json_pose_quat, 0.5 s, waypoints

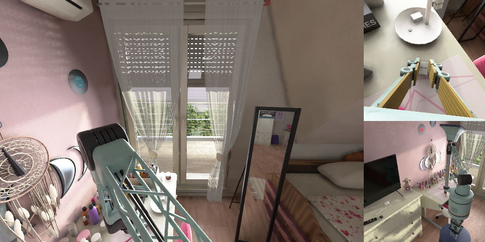R 667 442 32, 49 -31 -81, -54 -84 0, 24. Base. Camera 73 212 978, 94 2 -34, 2 -100 0
{"arm": {"position": [0.667, 0.442, 0.032], "rotation": [0.086, 0.914, -0.268, 0.293], "gripper": 0.024}, "base": [0.000, 0.000, 0.000]}

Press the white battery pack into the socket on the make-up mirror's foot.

{"arm": {"position": [0.688, 0.445, 0.085], "rotation": [0.105, 0.895, -0.323, 0.291], "gripper": 0.000}}
